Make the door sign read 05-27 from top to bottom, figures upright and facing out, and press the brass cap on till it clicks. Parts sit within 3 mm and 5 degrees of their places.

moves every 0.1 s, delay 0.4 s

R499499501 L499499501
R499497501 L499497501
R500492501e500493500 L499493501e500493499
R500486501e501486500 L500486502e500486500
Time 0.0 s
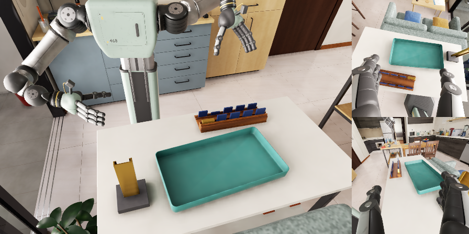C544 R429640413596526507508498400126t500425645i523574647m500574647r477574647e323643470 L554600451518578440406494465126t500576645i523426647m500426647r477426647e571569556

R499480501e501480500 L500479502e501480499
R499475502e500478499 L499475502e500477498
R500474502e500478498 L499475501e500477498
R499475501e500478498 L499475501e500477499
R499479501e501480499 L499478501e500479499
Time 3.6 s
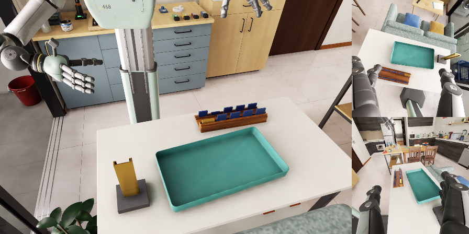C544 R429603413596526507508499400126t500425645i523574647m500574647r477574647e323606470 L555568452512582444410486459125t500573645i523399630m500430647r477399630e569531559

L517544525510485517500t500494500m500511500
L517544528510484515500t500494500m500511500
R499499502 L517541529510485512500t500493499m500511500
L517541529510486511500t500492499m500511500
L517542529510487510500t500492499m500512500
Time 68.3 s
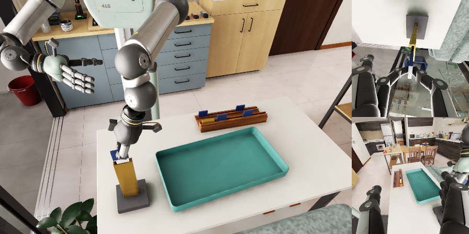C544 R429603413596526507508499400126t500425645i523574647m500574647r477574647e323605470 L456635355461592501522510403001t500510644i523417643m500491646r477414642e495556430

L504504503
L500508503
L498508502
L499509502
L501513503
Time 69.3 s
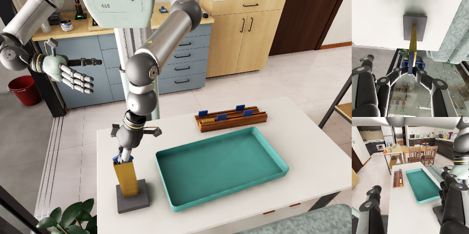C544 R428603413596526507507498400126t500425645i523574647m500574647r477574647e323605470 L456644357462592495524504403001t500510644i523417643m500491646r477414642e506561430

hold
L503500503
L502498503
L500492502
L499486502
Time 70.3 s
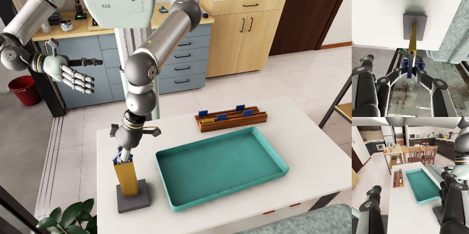C544 R429603412596526507508499400126t500425645i523574647m500574647r477574647e323605470 L455641356462592495524504403001t500510644i523417643m500491646r477413642e505561430

L504499503496502519500
L504499502496502519500
L503499502496502519500
L501500503496502519500
L501500503496501519500
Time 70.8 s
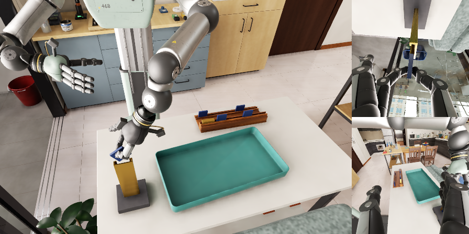C544 R428603413596526507508499400126t500425645i523574647m500574647r477574647e323605470 L455637357442581491521504402001t500510644i523417643m500491646r477413642e520564433

L502500502496501519500
L502500502496502517500
L501499502497501514500
L501499502498501511500
L501500502498501508500
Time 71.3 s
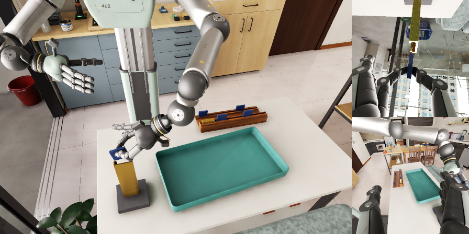C544 R428603413596526507508499400126t500425645i523574647m500574647r477574647e323605470 L456637357417555488517503401001t500510644i523417643m500491646r477413642e531576439

L500499502499500505500
hold
hold
hold
hold
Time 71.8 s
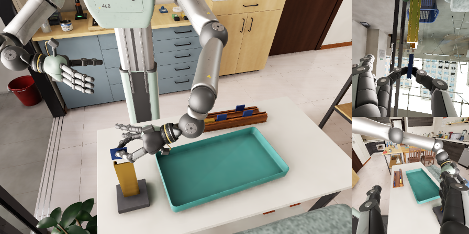C544 R429603413596526507508499400126t500425645i523574647m500574647r477574647e323605470 L457637357407535488514501401001t500510644i523417643m500491646r477413642e531584442

hold
L500499503
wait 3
L501499502500500499500
L501500502501499498500
L502501502502498497500
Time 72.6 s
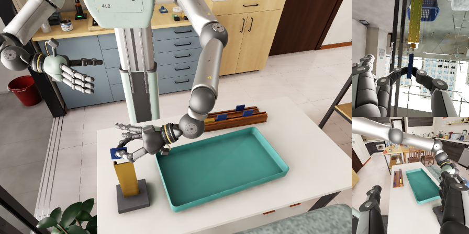C544 R429603413596526507508499400126t500425645i523574647m500574647r477574647e323605470 L457637357407534487514502401001t500510644i523417643m500491646r477413642e531585442

L503502502502497496500
L503503501502498496500
L502504501502498497500
L500504501501499498500
L500503502
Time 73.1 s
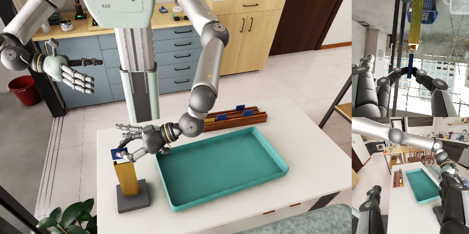C544 R429603413596526507508499400126t500425645i523574647m500574647r477574647e323605470 L457637357408538486516503401001t500510644i523417643m500491646r477413641e532584442

L500500502
hold
hold
hold
L500501501501500500500
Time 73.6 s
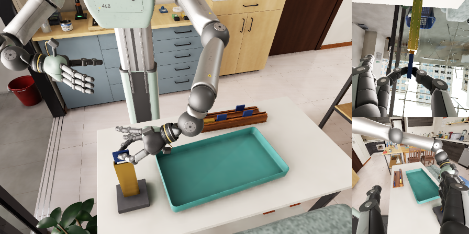C544 R429603413596526507508499400126t500425645i523574647m500574647r477574647e323605470 L458640357410542485518505402001t500510644i523417643m500491646r477413641e532584442

L500502501
L499503501
L500504502500500499500
L500505502
L500506502500500500500
L500507502
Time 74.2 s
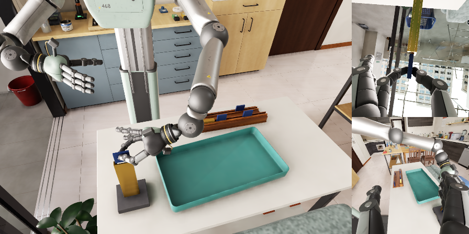C544 R429603413596526507508499400126t500425645i523574647m500574647r477574647e323605470 L458641356410542486518506402001t500510644i523417643m500491646r477413641e531584442

L500507502
L500505502
L500503502
hold
hold
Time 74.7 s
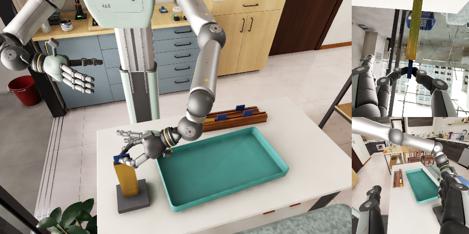C544 R429603413596526507508499400126t500425645i523574647m500574647r477574647e323605470 L458645356411543486518506402001t500510644i523417643m500491646r477413641e529585441

hold
Lt500487494m500522489r500499499
L500498502t500499500m500501500r500499500
Lt500501500m500499500
Lr500499499
L500498503t500501499
Lm500500499r500501501
Lt500505499i500499499m500496499
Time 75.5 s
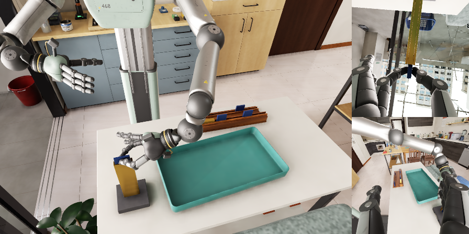C544 R429603413596526507508499400126t500425645i523574647m500574647r477574647e323605470 L458646356411543486518506402003t500511644i523417643m500490647r477414642e528586441

Lt500510500i500490494m500490499r500492494
Lt500514501i500487492m500487500r500488492
L502496504t500511501i500487491m500490501r500491493
L505493507i500491493r500493495
L512489514500500499500i500493494r500491492
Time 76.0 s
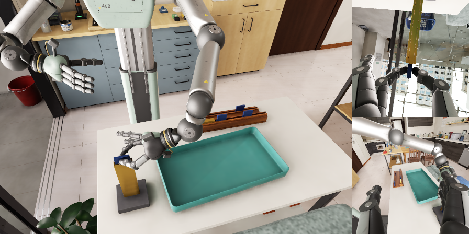C544 R429603413596526507508499400126t500425645i523574647m500574647r477574647e323605470 L458646356411543486518506402008t500513644i523417643m500488646r477413642e529586441

L519488523500500498500i500492493r500491492
L527496532501500495500
L533506539501500492500i500496496r500493494
L535511541501500491500i500496496
L535514541501500491500r500496496
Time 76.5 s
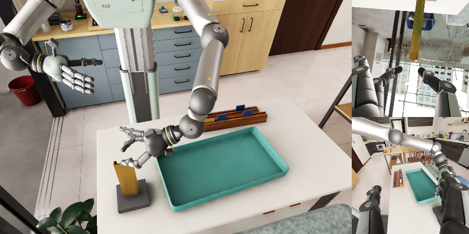C544 R428603412596526507508499400126t500425645i523574647m500574647r477574647e323605470 L460643359411543486518506402033t500526645i523404635m500476647r477405635e534586444

L534514541501500490500i500498498
L534515541502500490500
L534514540502500491500
L534514541501500491500
L535514541501500490500i500497498
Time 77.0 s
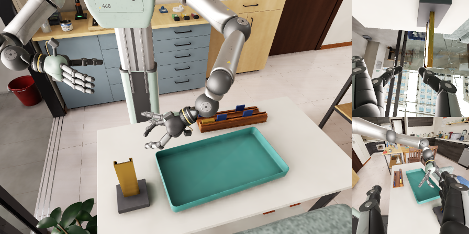C544 R429603413596526507508498400126t500425645i523574647m500574647r477574647e323605470 L477647379418556486520504402033t500526645i523401632m500476647r477398629e557585460

L534514541501501490500
L535515541502501490500i500496496
L534515540502500490500i500497497
L534515540501500490500
L533514540501500491500
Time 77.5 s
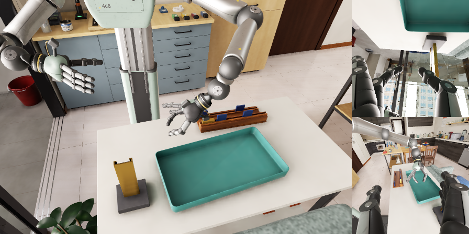C544 R429603413596526507508499400126t500425645i523574647m500574647r477574647e323605470 L496655401430570487521503402033t500526645i523402633m500476647r477398629e571580478

L533514541501500491500
L534515541501500490500
L534515541501500490500
L533517540502500490500
L530523536502500491500
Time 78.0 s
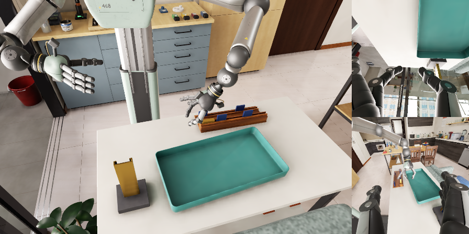C544 R429603413596526507508499400126t500425645i523574647m500574647r477574647e323605470 L515664423444582489522502402033t500526645i523398629m500476647r477398629e580573495

L526529532501500492500
L519531524
L513529516500500498500
L507521509
L502512504
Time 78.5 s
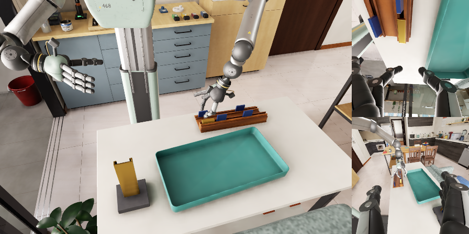C544 R429603413596526507508498400126t500425645i523574647m500574647r477574647e323605470 L533675445460591491522500402033t500526645i523398629m500476647r477398629e583565508

L500505502
hold
hold
hold
hold
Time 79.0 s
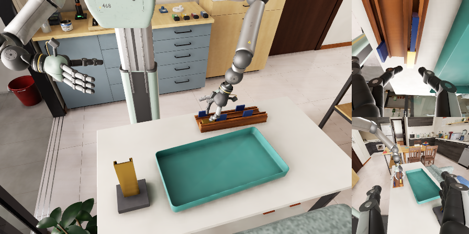C544 R429603413596526507507499400126t500425645i523574647m500574647r477574647e323605470 L540688452464593492522500402033t500526645i523398629m500476647r477398629e583567508

hold
L499499500
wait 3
L499504501
L499509500500499500500t500499500m500502500
L499512500t500496500m500505500
L499512501
L499510501t500496500m500505500
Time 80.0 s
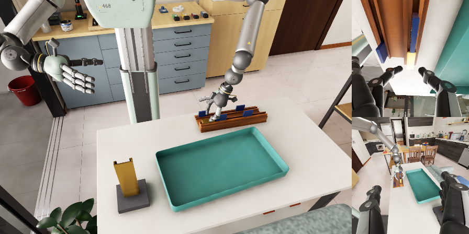C544 R429603413596526507508499400126t500425645i523574647m500574647r477574647e323605470 L540688452464593492522500402033t500526645i523398629m500476647r477398629e583567508

L499507501t500496500m500505500
Lt500496500m500505500
Lt500496500m500505500
Lt500496500m500501500
Lt500496501
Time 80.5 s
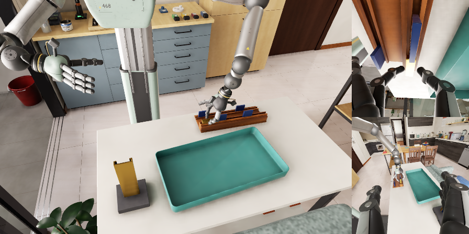C544 R429603413596526507507499400126t500425645i523574647m500574647r477574647e323605470 L540694452464593492523500403025t500523645i523398629m500480647r477398629e582571506

Lt500495498m500510496r500501501
Lt500485494i500505504m500527488r500503503
Lt500476487i500506505m500539476r500506505
L499496501t500474486i500506505m500541474r500506505
L499490501t500473486i500506505r500506505
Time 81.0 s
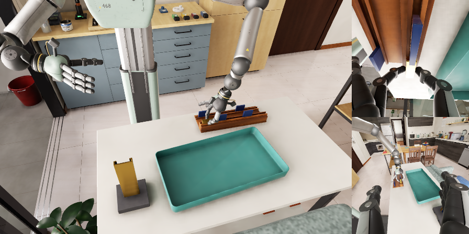C544 R429603413596526507508499400126t500425645i523574647m500574647r477574647e323605470 L540695452464593491523500403018t500518645i523398629m500483647r477398629e582572506

L499480500t500474487i500507505m500541474r500506505
L496470497i500507505r500507505
L489464488i500507504r500507504
L480463479i500507504r500507504
L472468471i500507504r500507504
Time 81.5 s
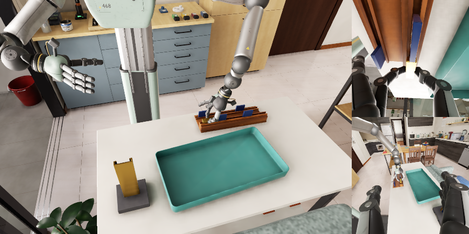C544 R429603413596526507508499400126t500425645i523574647m500574647r477574647e323605470 L540693452464593492523500403013t500516644i523405635m500486646r477404635e582571506

L467476465i500507504r500507504e494512473
L465480463501500500500i500507504r500507504
L465480462
L465480463501500501500
L465479463
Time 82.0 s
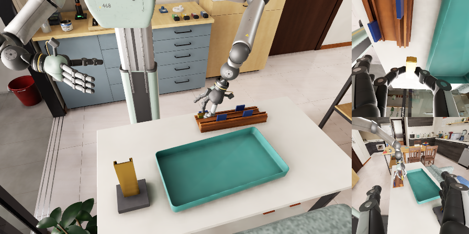C544 R429603413596526507507498400126t500425645i523574647m500574647r477574647e323605470 L531675442464593491523500403013t500516644i523416642m500486646r477415641e583567506

L465480464
L465480463
L466480463501499500500
L465480463
L465480464
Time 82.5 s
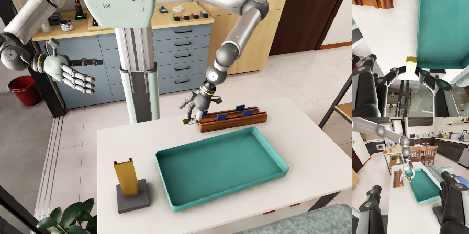C544 R429603413596526507508499400126t500425645i523574647m500574647r477574647e323605470 L512665420463593493523502403013t500516644i523421645m500486646r477420645e577575487

L466480464
L466480464e466488459
L465480463500500500500e463481459
L467480464e462476462
L465480463e457479464
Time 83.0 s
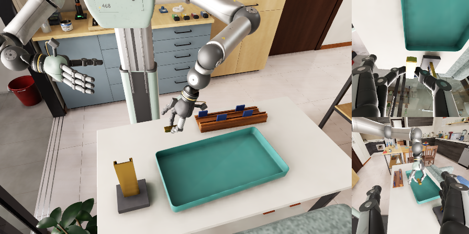C544 R429603412596526507508499400126t500425645i523574647m500574647r477574647e323605470 L494654399463593493524503403013t500516644i523421645m500486646r477420645e564578465

L466480463500499500500e453480467
L467483465e449479469
L468488465
L469493467
L474498473500500499500
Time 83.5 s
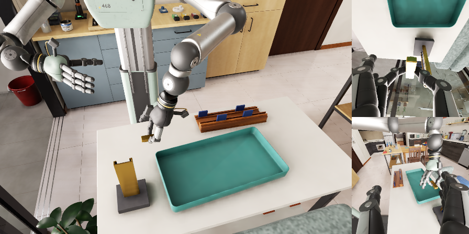C544 R429603413596526507508499400126t500425645i523574647m500574647r477574647e323605470 L475644378463593494524504403013t500516644i523421645m500486646r477420645e544569445

L482501480
L490501489
L496500496
hold
L502499502
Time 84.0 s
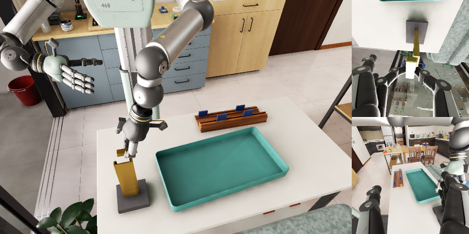C544 R428603412596526507508499400126t500425645i523574647m500574647r477574647e323605470 L459640359463593495524505403013t500516644i523421645m500486646r477420645e515561432

hold
hold
hold
hold
L502499504
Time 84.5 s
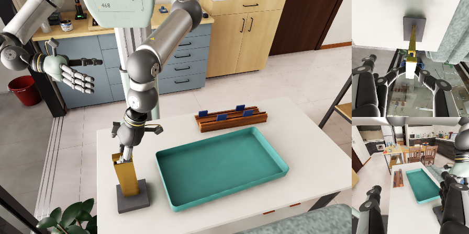C544 R429603413596526507508498400126t500425645i523574647m500574647r477574647e323605470 L457641356463593495524504403013t500516644i523421645m500486646r477420645e506561430

L503499505
hold
hold
hold
Re501505496 L500500503
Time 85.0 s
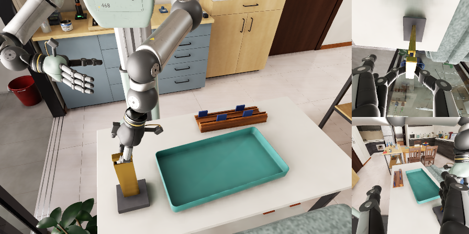C544 R428603413596526507508499400126t500425645i523574647m500574647r477574647e323605470 L457641357463593495524504403013t500516644i523421645m500486646r477420645e506561430

L498502502499500500500
L497503501498499500500
L498503502
L501504503
L502502503
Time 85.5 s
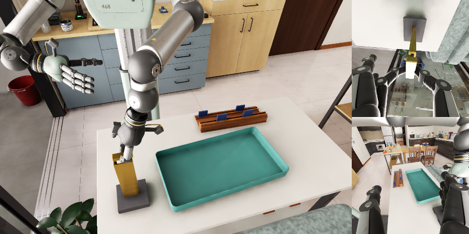C544 R428604413596526507507499400126t500425645i523574647m500574647r477574647e323605470 L457642357463593495524504403013t500516644i523421645m500486646r477420645e507562431

hold
L501499502
hold
hold
L501500502
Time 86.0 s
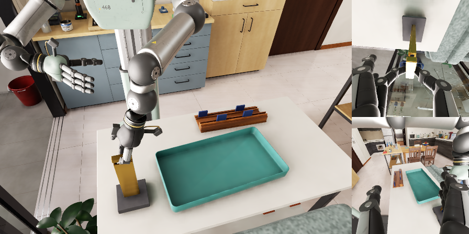C544 R428603413596526507508498400126t500425645i523574647m500574647r477574647e323606470 L457643357463593493525502403013t500516644i523421645m500486646r477420645e509563431

L501502502
L501503503
L501503503
L501503502
L501504502
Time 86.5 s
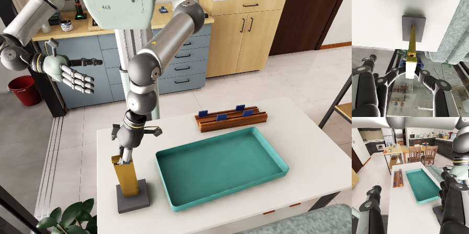C544 R428603413596526507508499400126t500425645i523574647m500574647r477574647e323606470 L457644356463593493525502403013t500516644i523421645m500486646r477420645e508564431

L501506503
L500508503
L500510503
L500513503
L499514502t500475486m500540475r500501500
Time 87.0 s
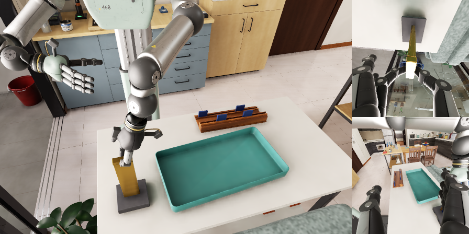C544 R428603413596526507508499400126t500425645i523574647m500574647r477574647e323606470 L457646356463593493525502403013t500516644i523421645m500486646r477420645e508565431

L499515502
hold
hold
hold
hold
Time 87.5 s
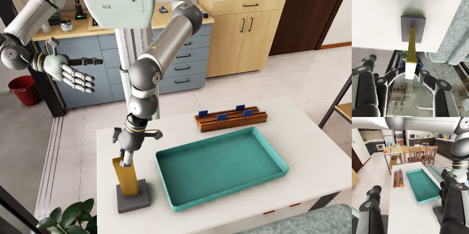C544 R429603413596526507508498400126t500425645i523574647m500574647r477574647e323606470 L457647356463592492525502403013t500516643i523421645m500485646r477421645e506566431

L500510503t500481492m500533483r500501500
L500506503t500494498m500512496r500501500
L501502503t500500499m500500501r500499500
L501499503t500501500r500499500
Lm500500499
L500498503m500500499
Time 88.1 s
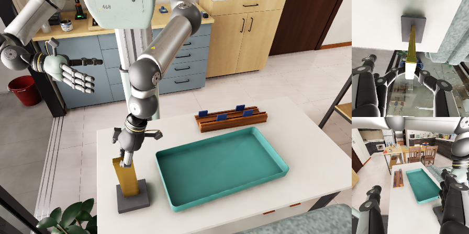C544 R429603413596526507508498400126t500425645i523574647m500574647r477574647e323606470 L457647356463593492525502403013t500516643i523421645m500485645r477422645e506566431

Lt500502500m500499499
Lt500509501i500492496m500492500r500492496
L501499503t500516501i500486492m500487500r500486492
Lt500507502i500486492m500497501r500486492
L501497503t500505501i500488492m500498500r500487491
